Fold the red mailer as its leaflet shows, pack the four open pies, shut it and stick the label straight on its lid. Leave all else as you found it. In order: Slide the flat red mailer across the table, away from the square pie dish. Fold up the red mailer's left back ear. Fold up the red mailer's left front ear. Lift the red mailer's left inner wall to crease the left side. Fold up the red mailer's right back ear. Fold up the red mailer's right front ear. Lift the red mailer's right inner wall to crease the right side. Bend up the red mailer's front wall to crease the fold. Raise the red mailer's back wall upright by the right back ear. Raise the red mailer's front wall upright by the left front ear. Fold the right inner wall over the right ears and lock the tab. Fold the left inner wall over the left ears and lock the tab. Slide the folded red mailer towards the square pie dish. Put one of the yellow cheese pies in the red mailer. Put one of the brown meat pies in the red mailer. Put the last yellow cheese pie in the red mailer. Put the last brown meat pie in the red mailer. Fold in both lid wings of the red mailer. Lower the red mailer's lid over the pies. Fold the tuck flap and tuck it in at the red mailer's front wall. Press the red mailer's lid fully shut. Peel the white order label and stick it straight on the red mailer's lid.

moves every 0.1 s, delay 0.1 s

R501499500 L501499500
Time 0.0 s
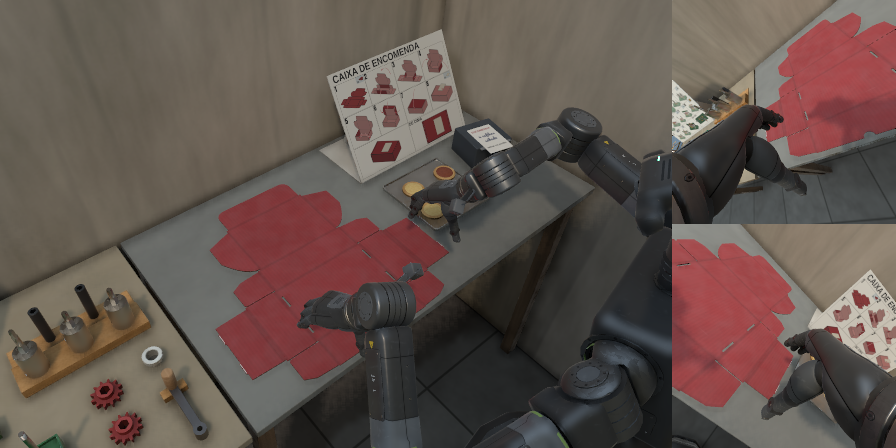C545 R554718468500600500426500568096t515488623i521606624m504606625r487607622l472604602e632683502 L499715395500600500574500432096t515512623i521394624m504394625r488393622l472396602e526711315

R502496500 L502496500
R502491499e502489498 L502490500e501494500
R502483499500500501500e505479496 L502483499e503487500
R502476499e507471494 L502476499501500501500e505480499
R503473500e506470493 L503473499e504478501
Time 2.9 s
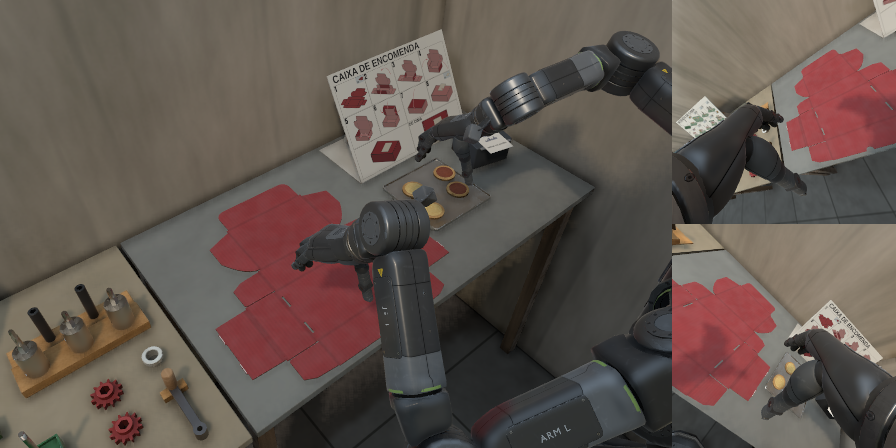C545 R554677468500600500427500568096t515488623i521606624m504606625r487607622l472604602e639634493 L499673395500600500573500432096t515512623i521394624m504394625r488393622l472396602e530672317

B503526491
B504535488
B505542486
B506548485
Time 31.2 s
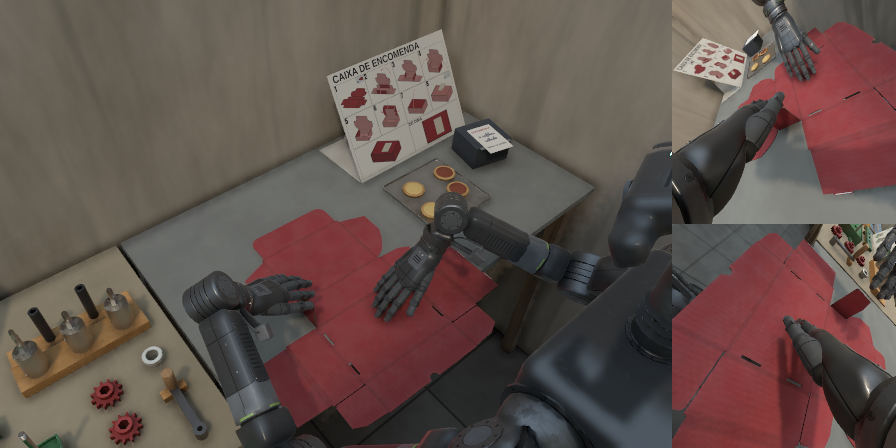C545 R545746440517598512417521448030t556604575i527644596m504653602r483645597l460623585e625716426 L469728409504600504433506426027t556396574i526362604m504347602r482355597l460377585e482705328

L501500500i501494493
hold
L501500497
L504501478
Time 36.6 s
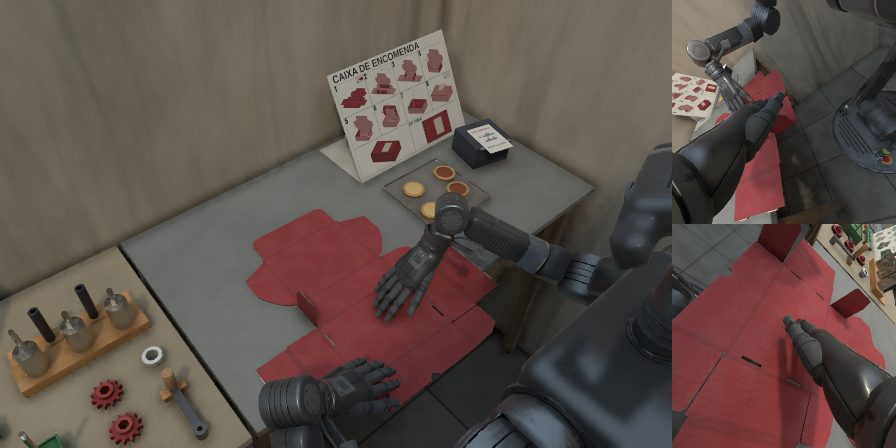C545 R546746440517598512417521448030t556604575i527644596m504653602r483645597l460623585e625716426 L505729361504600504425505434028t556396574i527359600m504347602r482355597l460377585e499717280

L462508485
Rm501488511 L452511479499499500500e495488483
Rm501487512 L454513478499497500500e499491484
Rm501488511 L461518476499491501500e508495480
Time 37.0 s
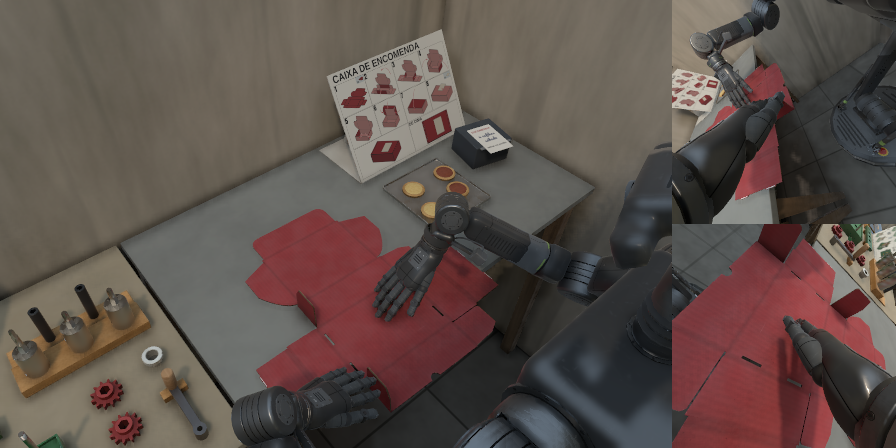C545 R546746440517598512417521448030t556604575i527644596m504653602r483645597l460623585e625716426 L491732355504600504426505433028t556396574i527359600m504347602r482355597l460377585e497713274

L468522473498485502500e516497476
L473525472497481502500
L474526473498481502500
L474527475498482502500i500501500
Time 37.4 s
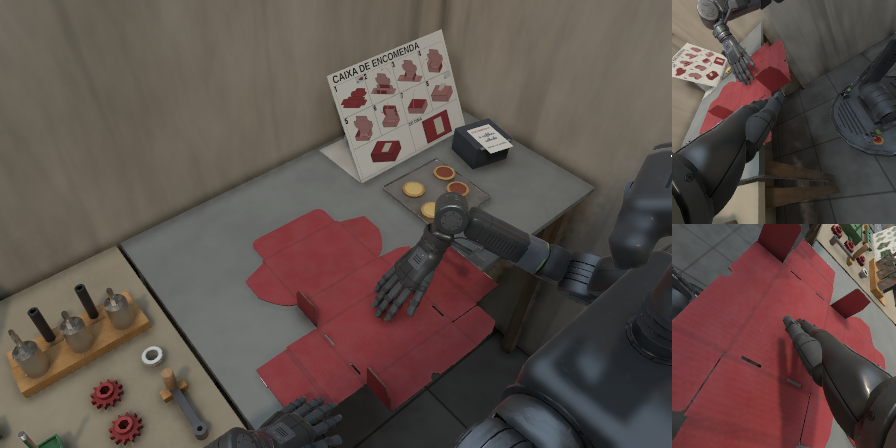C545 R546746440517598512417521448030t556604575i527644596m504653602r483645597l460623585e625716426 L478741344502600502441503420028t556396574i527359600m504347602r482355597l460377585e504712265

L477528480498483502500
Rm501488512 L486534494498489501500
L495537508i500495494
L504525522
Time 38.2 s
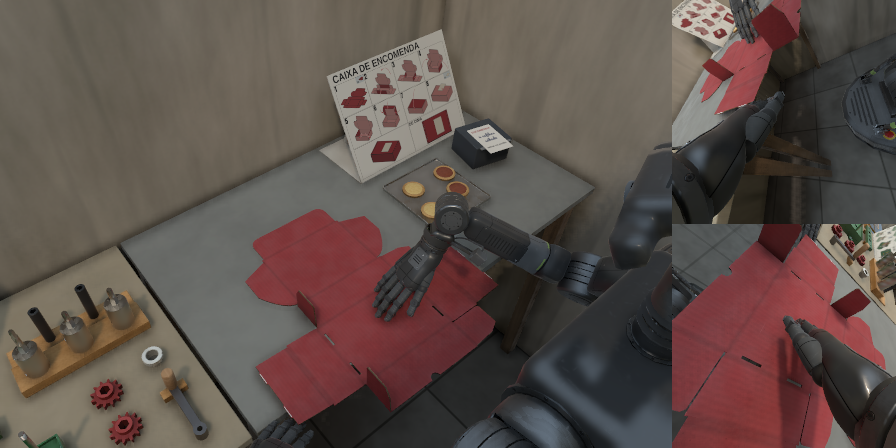C545 R546746440517598512417521448030t556604575i527644596m505653602r483645597l460623585e625716426 L473754346500600500457500410028t556396574i526359601m504347603r482355597l460377585e508716268

L509459511502504499500
L511464515504506498500m501499499
L512466518505507497500
L516472521506508496500m501498498
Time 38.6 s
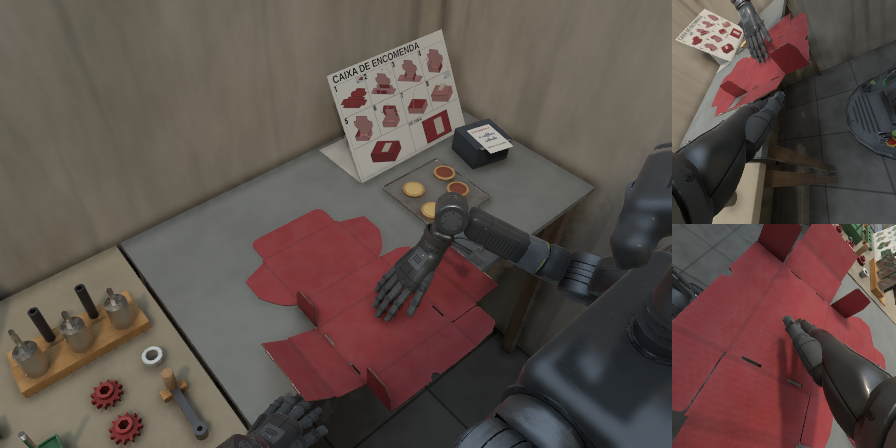C545 R546746440517598512417521448030t556604575i527644596m504653602r483645597l460623585e625716426 L477739350501600504452504413028t556396574i527359601m504347603r482355597l460377585e503714271

L518475524507509495500
L522480527507509495500
L524485529507509495500e497509523
L528491531507509495500m501498497e501512525
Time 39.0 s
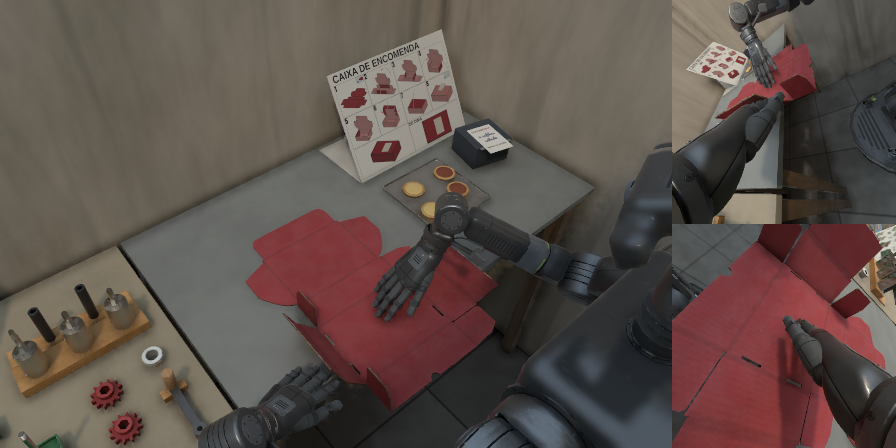C545 R546746440517598512417521448030t556604575i527644596m504653602r483645597l460623585e625716426 L485729360508599512442514419028t556396574i527359601m504347603r482355597l460377585e499716278

L528495530507509495500
L521498523505506496500
L509498511
L492495494501501499500
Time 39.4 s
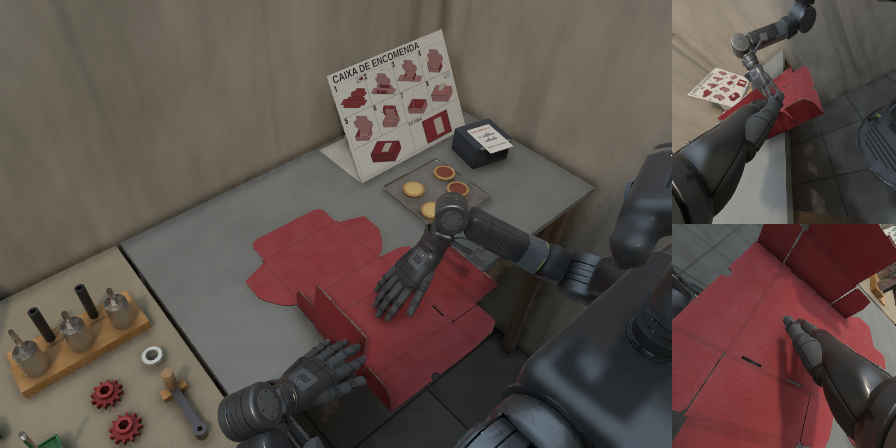C545 R546746440517598512417521448030t556604575i527644596m505653602r483645597l460623585e625716426 L494728370515597518436524427028t556396574i527359601m505346601r482355597l460377585e500719285

L479487480m500499499
L478477471
L486471471m499499500
L494478481
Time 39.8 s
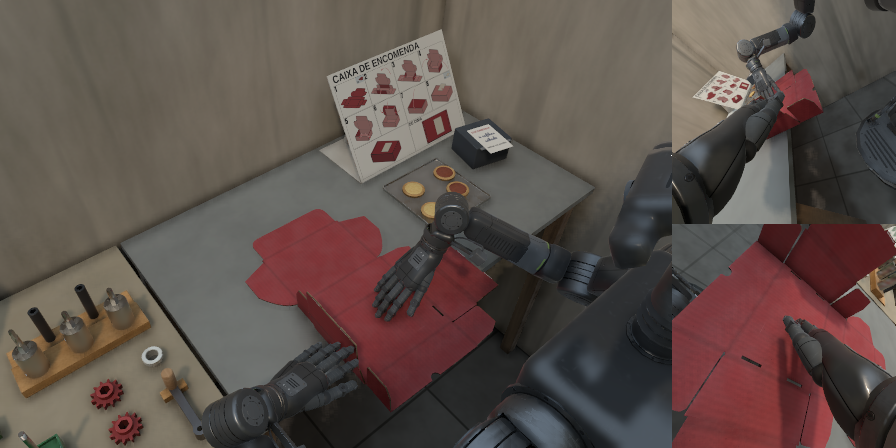C545 R546746440517598512417521448030t556604575i527644596m505653602r483645597l460623585e625716426 L488722362516597519436525428029t556396574i527359601m505346601r482355597l460377585e496715279

Lm499501501
L500498500m500502502
hold
Rm500488511
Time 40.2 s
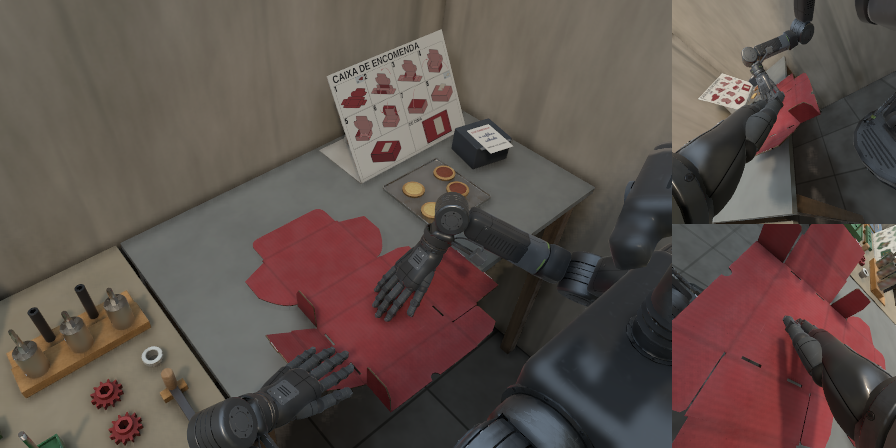C545 R546746440517598512417521448030t556604575i527644596m504653602r483645597l460623585e625716426 L487717358516597519436524428028t556396574i527359601m504346602r482355597l460377585e496714278

R501503499 L507501504497501502500
R497498496 L521502509492503507500e494499508
R496489498 L532503514488504511500e486493510
R500479503501500497500m501490510 L537503516487505513500e477486512
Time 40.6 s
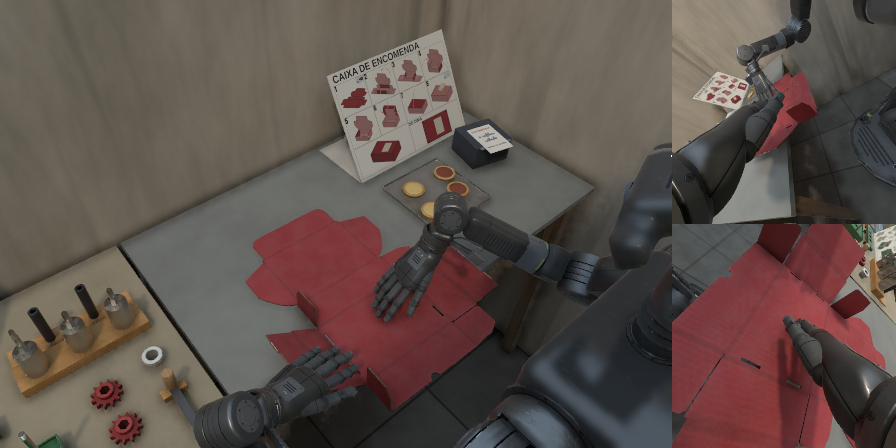C545 R544745439518598512417522448028t556604575i527644596m503649606r483645597l460623585e623715426 L491718360511599512433516428028t556396574i527359601m504347602r482355597l460377585e493713280

R509479515500501500500m501493506 L538503517487505513500e475487521
R519489528498502503500m500505496 L540503517487505513500e474489532
R525500539497502505500m500511490 L540506516490506511500e481494535
R528505543496503507500m500510491 L537514512494509507500
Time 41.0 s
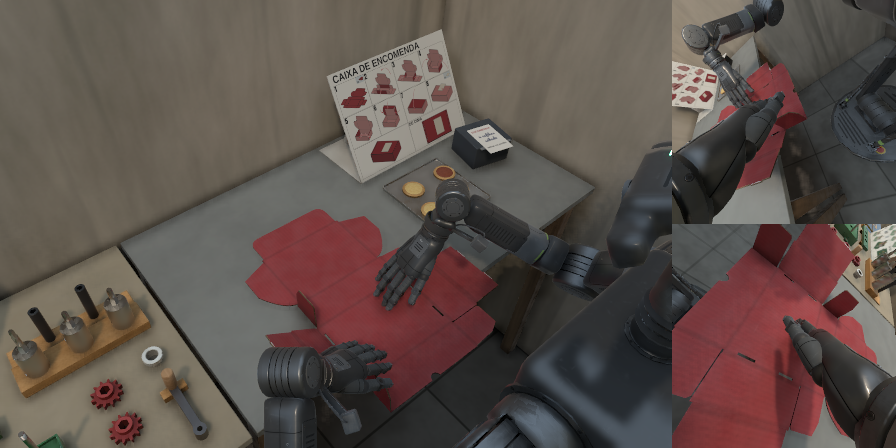C545 R549739446517598511416520449025t556604575i527644597m504644611r483645597l460623585e627713429 L505720366493600494427490432028t556396574i527359601m504347602r482355597l460377585e483708291

R527505542496503507500m500506493e520496504 L536520509498512503500
R527505542496503507500e517495504 L536523508499513501500
R526505541496502507500m500502498 L534524507499512501500
R526506542496502507500 L532527506499511501500
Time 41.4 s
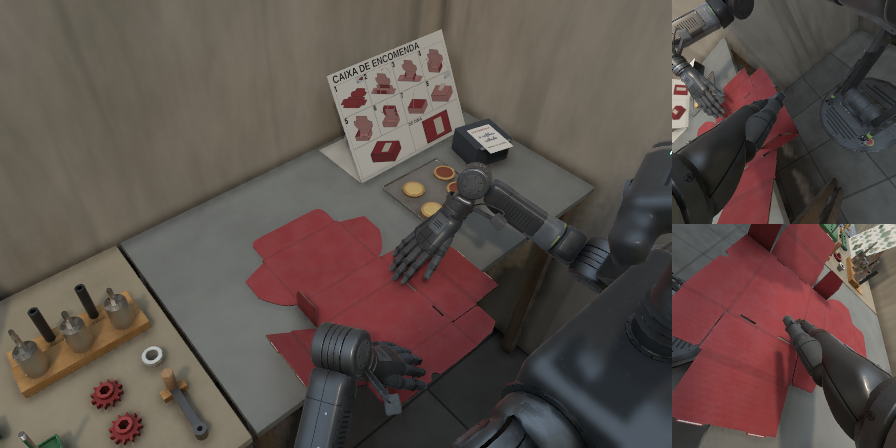C545 R559742463508600505413509452030t556604575i527644597m504652602r483645597l460623585e634710431 L519728369486599491418483445028t556396574i527359600m504347602r482355597l460377585e487713299

R526506542496502507500 L528532501500509501500
R525505541497503507500 L520539492
R524508540497503506500 L512535488
R522513538498502504500 L505519491
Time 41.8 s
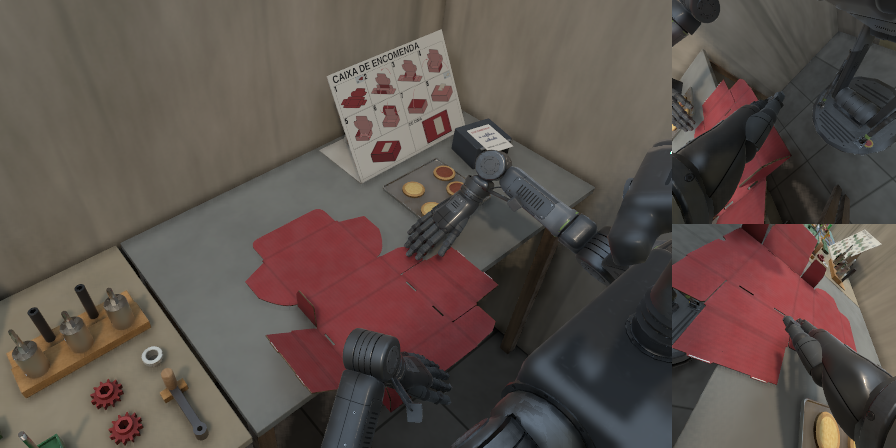C545 R569744479498600499411498454030t556604575i527644597m504654602r483645597l460623585e636706435 L529742369484598492414482453028t556396574i527359600m504347602r482355597l460377585e493717295

R516514529
R508508516500500501500
hold
R500499500 L500500499
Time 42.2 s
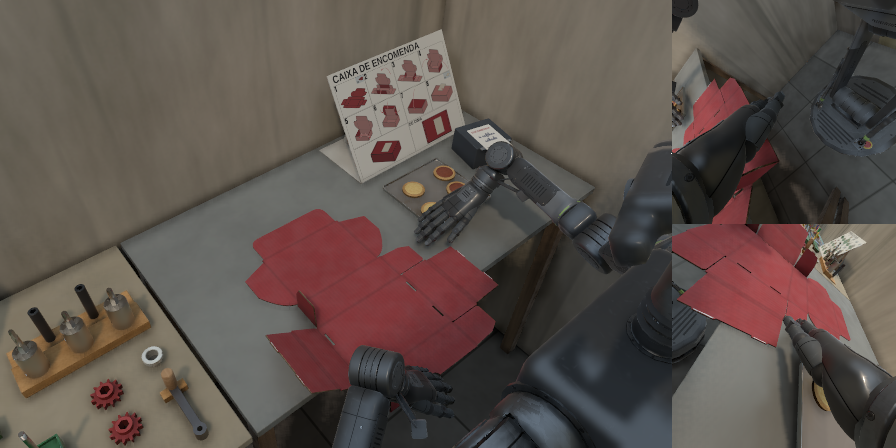C545 R574749489495600497411494455030t556604575i527644597m504654602r483645597l460623585e634703438 L530745368484598492414482453028t556396574i527359600m504347602r482355597l460377585e493717294

hold
hold
hold
hold
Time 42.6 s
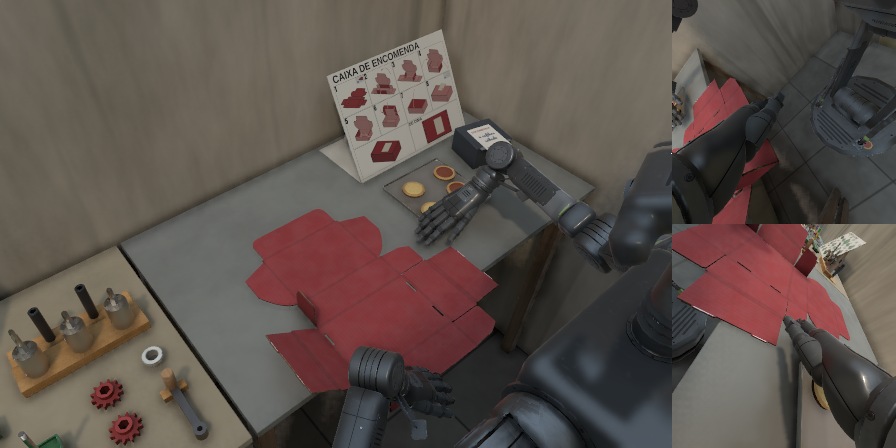C545 R574749489495600497411494455030t556604575i527644597m504654602r483645597l460623585e634703438 L530745368484598492414482453028t556396574i527359600m504347602r482355597l460377585e493717293

R499499499 L500499499
L500499498
R499499498
hold
Li500501500
hold
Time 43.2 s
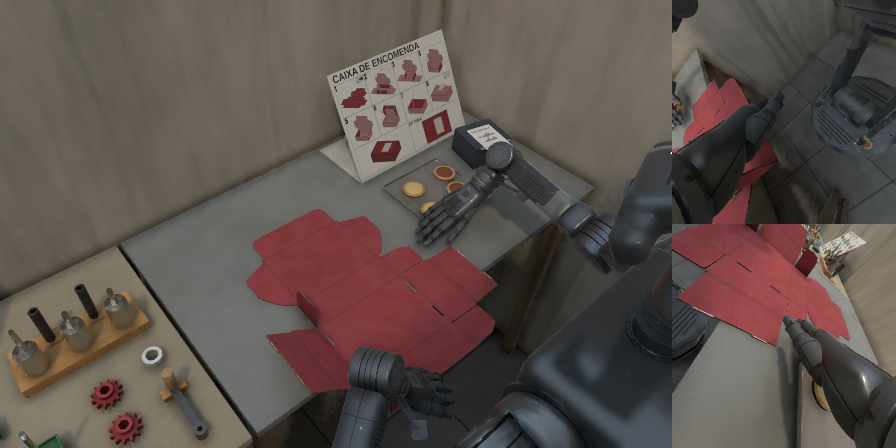C545 R574749489495600497411494455030t556604575i527644597m504654602r483645597l460623585e634703438 L530745367484598492414482453028t556396574i527359600m504347602r482355597l460377585e493717293

L500501499
R499503499 L500509499i500495494
R498507499 L500519499
R498510499 L500522500
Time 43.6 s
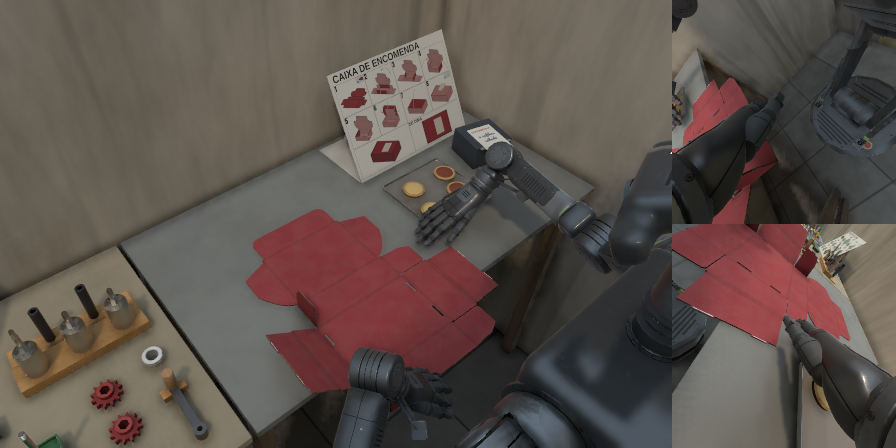C545 R574749489495600497411494455030t556604575i527644597m504654602r483645597l460623585e634703438 L530747367484598492414482453027t556396574i526361603m504347602r482355597l460377585e494717292

R499509499 L500519500
R499505499 L500515500e507504495
L500513499l500502502
L500513499
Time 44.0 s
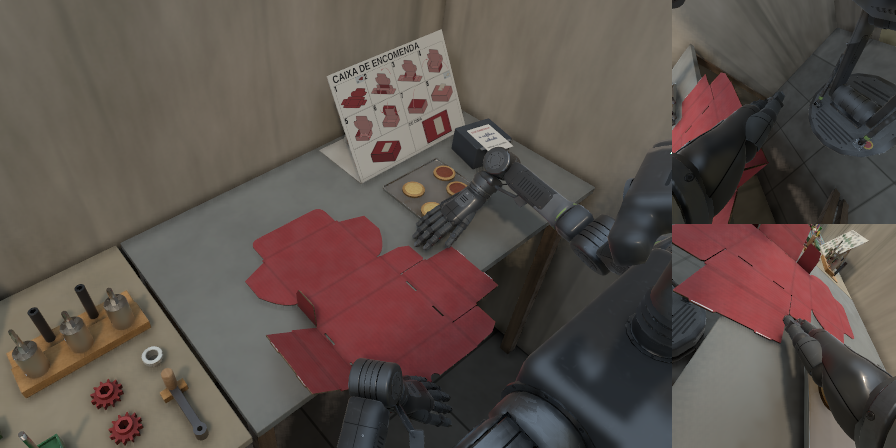C545 R573753489495600497411494455030t556604575i527644597m504654602r483645597l460623585e633704438 L530754367484598492414482453028t556396574i526359601m504347602r482355597l460376585e496718290

R499499499 L500513499l500502501
R493499494 L500509499l500500499
R486499489
R482499486
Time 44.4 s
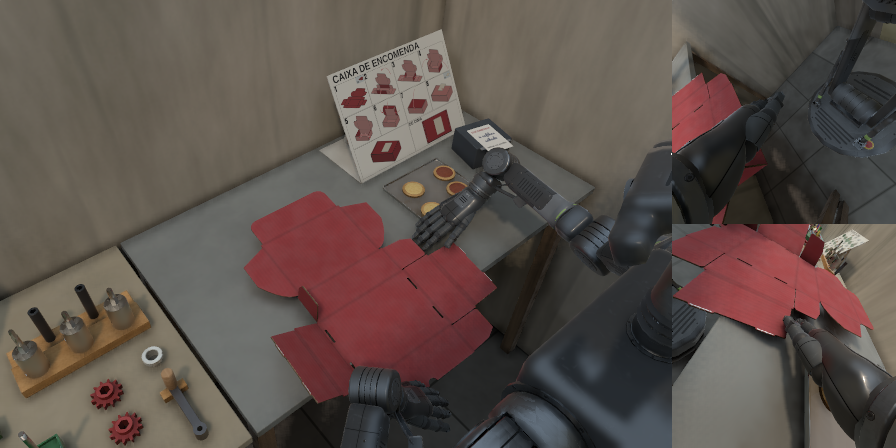C545 R572753487495600497411494455030t556604575i527644597m504654602r483645597l460623585e632705437 L530759367484598492414482453028t556396574i526359601m504347602r482355597l460378585e497719289

R483499486 L500498499l500501501
R489499491 L500490500l500501501
R495499496 L499481500
L499475500l499499500
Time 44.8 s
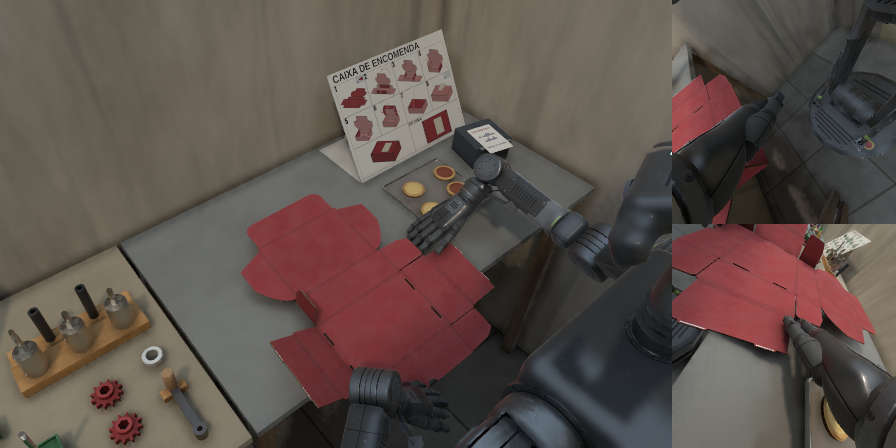C545 R566753483495600497411494455030t556604575i527643597m504654602r483645597l460623585e631706436 L530756367484598492413482453028t556396574i526359601m504347602r482355597l460378586e496718290

L499474500l500500501
L498473502l499500500
Rm500500499 L495473507l500500499
L486479518499498500500l500499499
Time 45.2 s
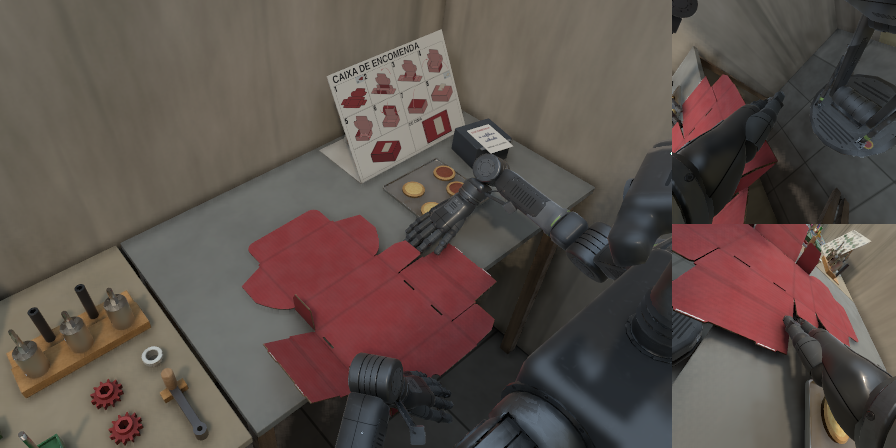C545 R566753483495600497411494455030t556604575i527644597m504653603r483645597l460623585e631706436 L529746368484598492414482453028t556396574i526359601m504347602r482355597l460378586e493717294

Rm500501498 L478486530499497500500
L473492536499494501500e495499534
Rm500501500 L473494536499493502500e497499532
Rm500500501 L473495534498491503500
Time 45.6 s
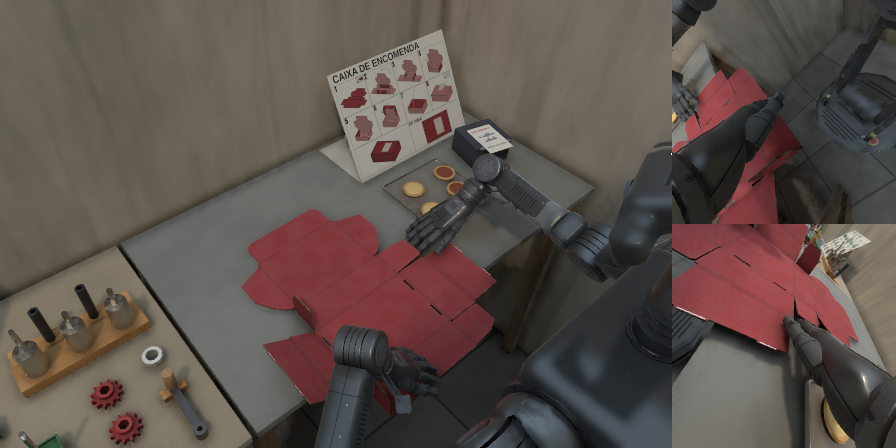C545 R566753483495600497411494455030t556604575i527644597m504653601r483645597l460623585e631706436 L521741379484598490416481449028t556396574i526359601m504347602r482355597l460377585e491717306

Rm499500500 L474495534498491503500
Rm500501498 L474495534498491503500
Rm500501498 L475496534499492503500
L475501533499493503500
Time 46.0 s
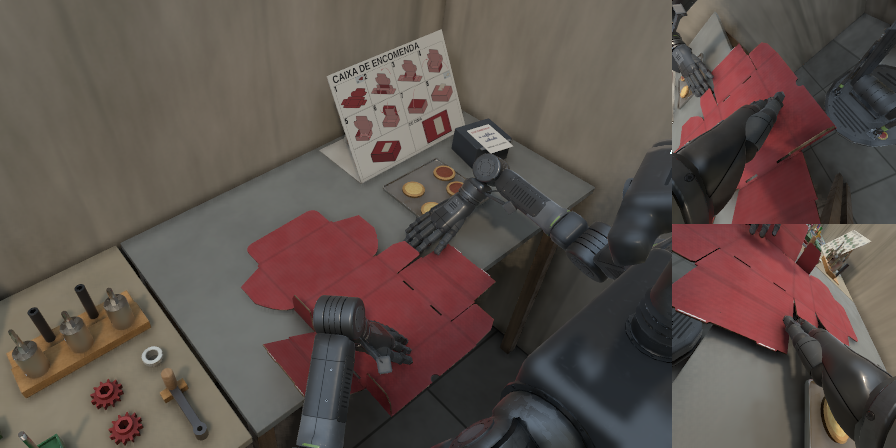C545 R566753483495600497411494455030t556604575i527644597m504653602r483645597l460623585e631706436 L511740393482597485424476440028t556396574i526359601m504347602r482355597l460377585e489714319

L478507529500494502500
L485513518500496501500
Rm501500500 L491517505
L493518495
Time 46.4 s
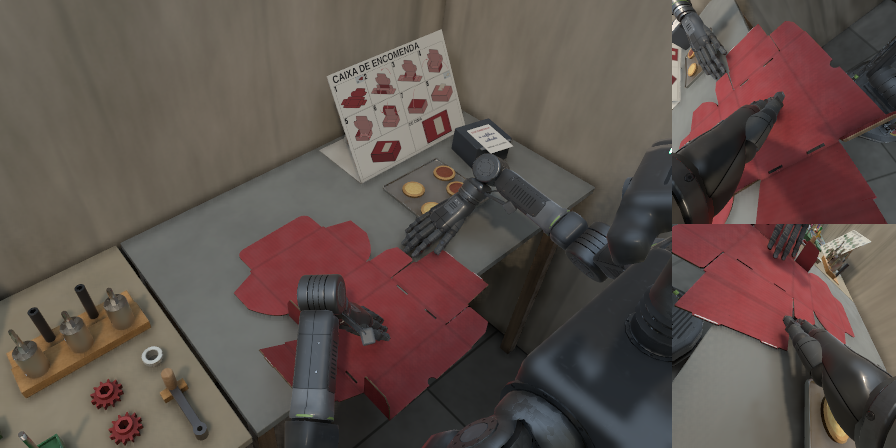C545 R566753484495600497411494455030t556604575i527644597m504653601r483645597l460623585e631706436 L503743403481597482429474435028t556396574i526359600m504347602r482355597l460377585e489713325

Rm500500501 L492516491
Rm500500501 L494512492
Li501498497m499504505
Rm500499500 L498507496i501503503m499508510
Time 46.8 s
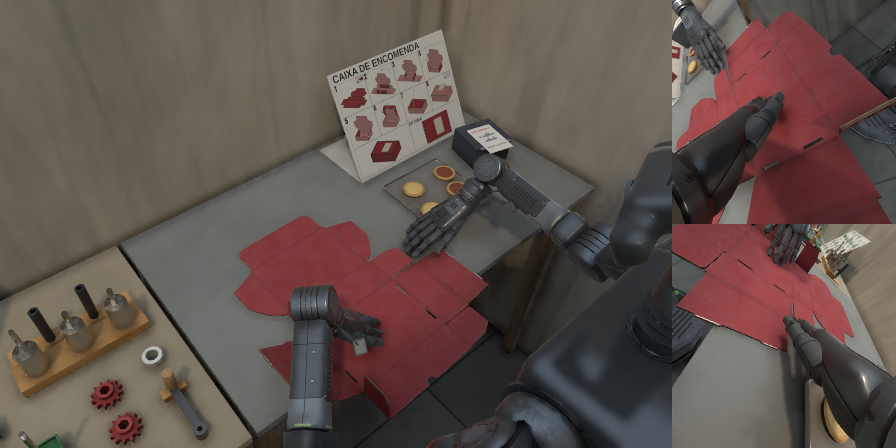C545 R566753483495600497411494456030t556604575i527644597m504653602r483645597l460623585e631706436 L501747402483597486428478434032t556396574i526357597m505341594r482354596l460377585e489713321

Rm500501499 Li501500498m499509511
Rm500501499
R493498496 Li501499497m499510512r500501502
R481497492m500500499 Li501499497m499511513
